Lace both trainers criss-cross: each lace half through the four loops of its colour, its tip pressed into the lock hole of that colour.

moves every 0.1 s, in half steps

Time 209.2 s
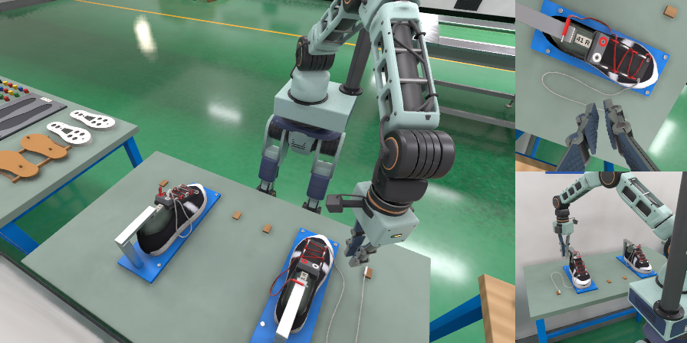C545 R554626311499600499474501597012e554522392

R566564532502436499500
R557582526502438499500
R548594523500440500500
R544598521500440500500
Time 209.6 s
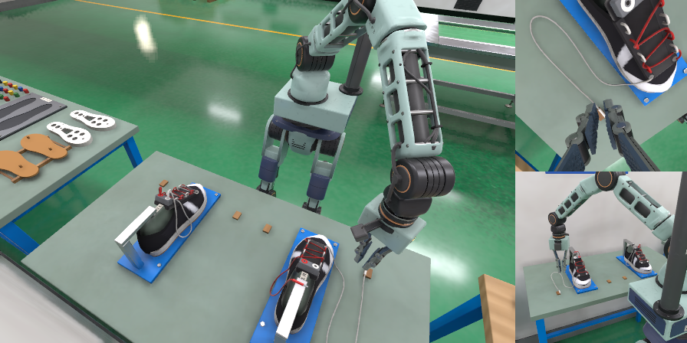C545 R566645317499600500432500574012e557525390

R541594520500442500500
R536584517499448498500
R526560513499464498500
R516540509500478500500
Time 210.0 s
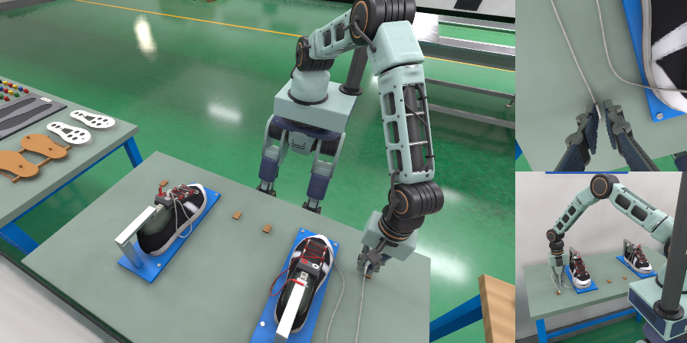C545 R573661320500600500412500547012e558533385

R507518503500488500500
R503504501
hold
hold
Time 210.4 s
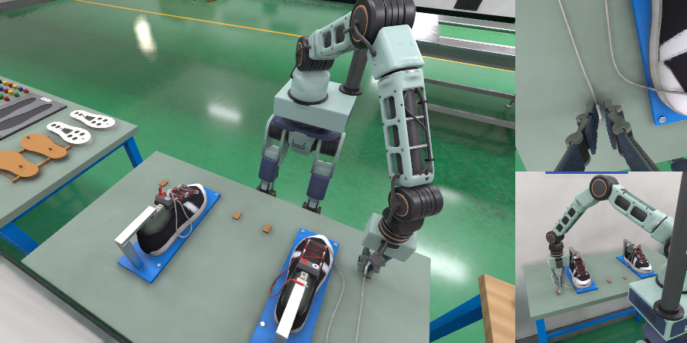C545 R574663320500600500410500543012e559535384

R500500500500502500504
R501504497
R501506494500502500500
R503508493
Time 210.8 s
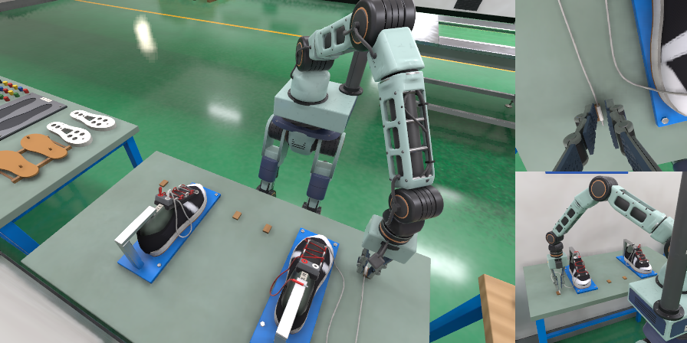C545 R574663319500600500411500545016e559536384

R503508493500502500500
R503510493
R503510493500502500500
R502510496
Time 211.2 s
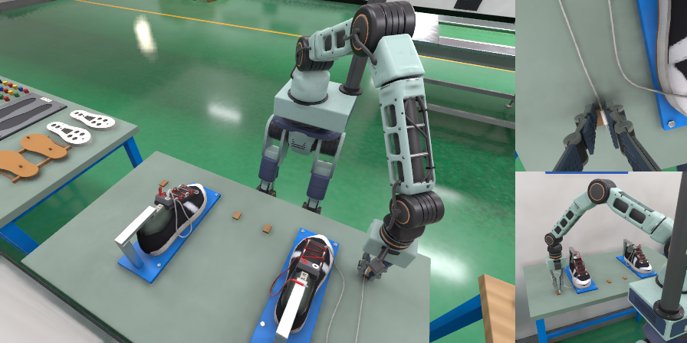C545 R575665318500600500411500546016e560538383

R501510497
R499510498
R500510500
R500510500
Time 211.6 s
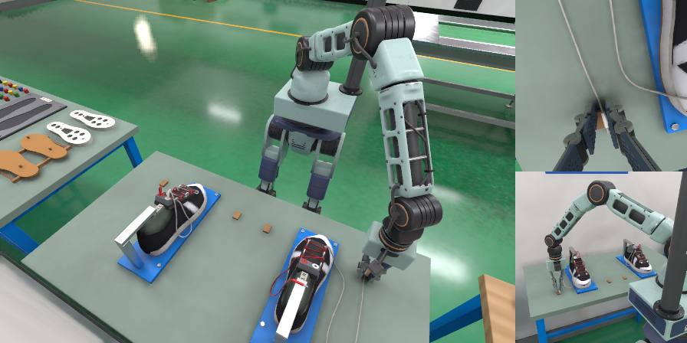C545 R575667318500600500411500546016e560539382

R500500500
hold
hold
hold
hold
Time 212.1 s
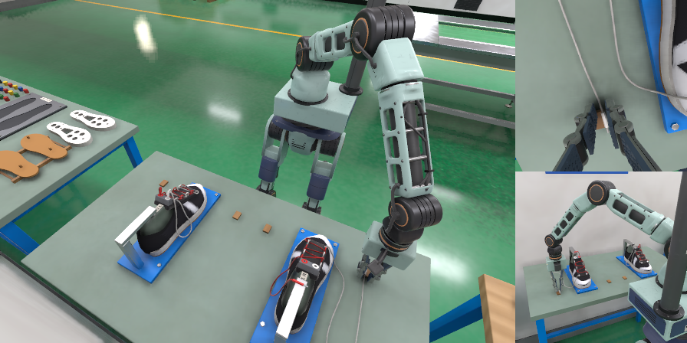C545 R575667318500600500411500546016e560539382

hold
R500502500
R500504500500500500484
hold
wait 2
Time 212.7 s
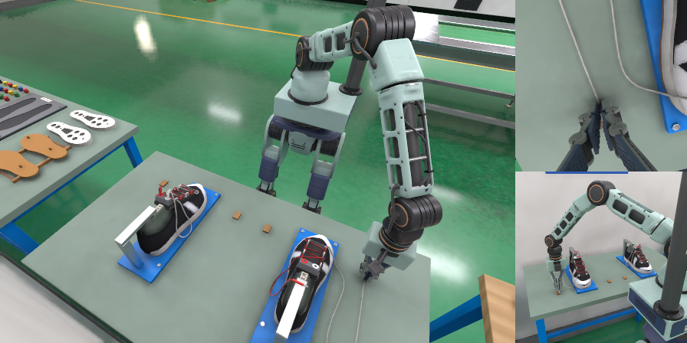C545 R575667318500600500411500546005e560540382

hold
hold
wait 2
R498480501
R497460502498496501500
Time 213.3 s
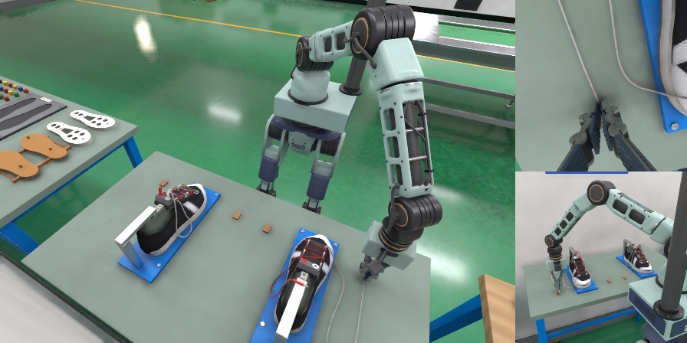C545 R575666318500600500411500546005e560538382

R493450507495478503500
R486454515490458507500
R481462518487446509500
R479474519487442509500
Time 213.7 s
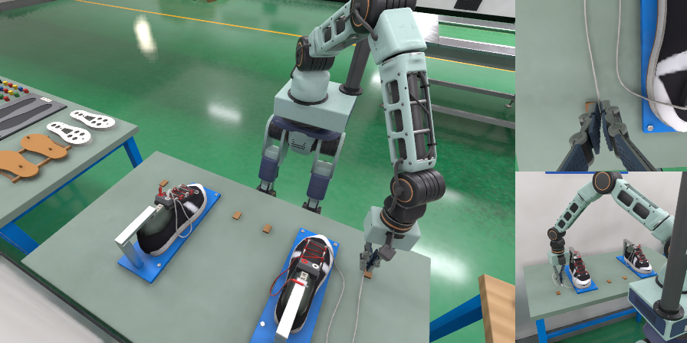C545 R572656321496600492402498520005e558527389

R479480519487440509500
R479480519485440510500
R480478521485440510500
R480480521486440512500
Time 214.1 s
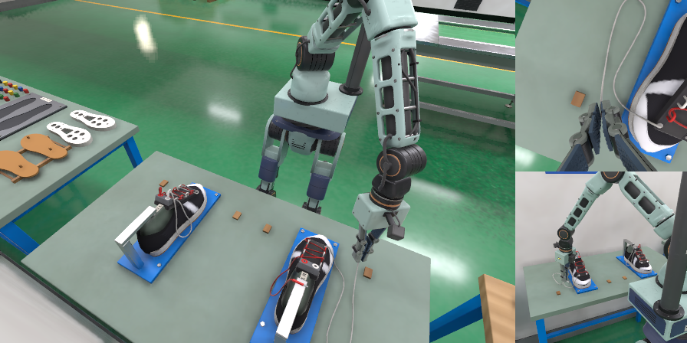C545 R567652325495598479404490475005e555518396

R479480519486440512500
R479480519487440509500
R479480519487440509500
R475482520485440510500
